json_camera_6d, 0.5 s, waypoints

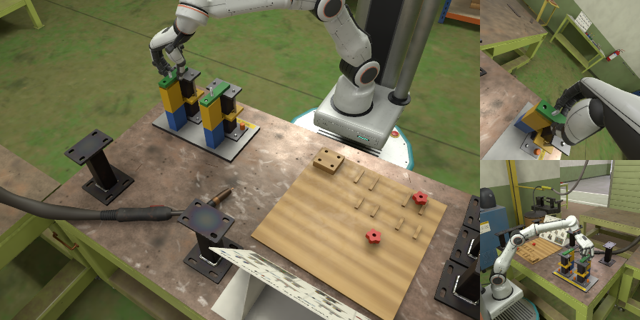R -219 -288 1265, 11 59 80, -84 -38 39, 23, tips 22 45 176, 34 90 178, 8 90 177, -14 60 80, -31 59 72. Base. Camera 981, -5 -65 -76
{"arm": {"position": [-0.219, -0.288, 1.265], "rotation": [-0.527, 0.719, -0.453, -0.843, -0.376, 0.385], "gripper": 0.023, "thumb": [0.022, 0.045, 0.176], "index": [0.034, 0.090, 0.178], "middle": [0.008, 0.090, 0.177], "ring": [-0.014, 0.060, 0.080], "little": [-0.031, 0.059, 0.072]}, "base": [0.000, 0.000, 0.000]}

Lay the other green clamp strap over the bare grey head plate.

{"arm": {"position": [-0.217, -0.289, 1.266], "rotation": [-0.560, 0.699, -0.444, -0.822, -0.403, 0.403], "gripper": 0.009, "thumb": [0.025, 0.082, 0.161], "index": [0.030, 0.069, 0.170], "middle": [0.008, 0.072, 0.169], "ring": [-0.015, 0.061, 0.079], "little": [-0.030, 0.059, 0.073]}, "base": [0.000, 0.000, 0.000]}
